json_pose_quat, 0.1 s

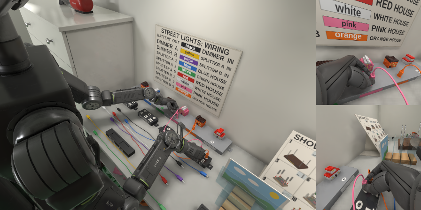R 574 -160 60, 72 19 -66, 25 -97 -1, 2, tips 12 29 105, 13 48 106, 6 38 52, -8 35 47, -18 35 43. L 644 98 56, 10 -75 -65, -99 -15 2, 1, tips 13 -30 104, 13 -50 105, 6 -38 53, -9 -36 47, -18 -35 43. Base. Camera 101 -437 701, 48 63 -62, 82 -57 5
{"right": {"position": [0.574, -0.160, 0.060], "rotation": [0.055, -0.905, -0.114, -0.406], "gripper": 0.002, "thumb": [0.012, 0.029, 0.105], "index": [0.013, 0.048, 0.106], "middle": [0.006, 0.038, 0.052], "ring": [-0.008, 0.035, 0.047], "little": [-0.018, 0.035, 0.043]}, "left": {"position": [0.644, 0.098, 0.056], "rotation": [0.278, 0.691, -0.590, 0.312], "gripper": 0.001, "thumb": [0.013, -0.030, 0.104], "index": [0.013, -0.050, 0.105], "middle": [0.006, -0.038, 0.053], "ring": [-0.009, -0.036, 0.047], "little": [-0.018, -0.035, 0.043]}, "base": [0.000, 0.000, 0.000]}

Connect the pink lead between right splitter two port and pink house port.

{"right": {"position": [0.574, -0.159, 0.058], "rotation": [0.055, -0.905, -0.115, -0.406], "gripper": 0.000, "thumb": [0.014, 0.041, 0.101], "index": [0.015, 0.036, 0.101], "ring": [-0.008, 0.035, 0.048]}, "left": {"position": [0.644, 0.098, 0.054], "rotation": [0.269, 0.694, -0.594, 0.305], "gripper": 0.000, "thumb": [0.015, -0.040, 0.101], "index": [0.015, -0.040, 0.102], "ring": [-0.009, -0.036, 0.046]}}
